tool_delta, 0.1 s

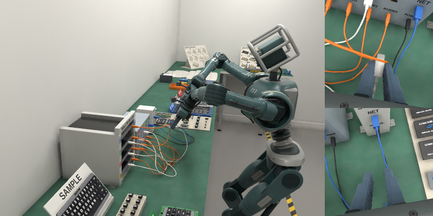R 111 569 1684, -49 87 10, 18 -1 98, 20. L 79 596 1502, -49 87 9, 18 0 98, 15. Base. Camera 1544, 1 31 95, 100 -4 0

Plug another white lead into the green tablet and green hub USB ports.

R499502502 L512504501500500500485
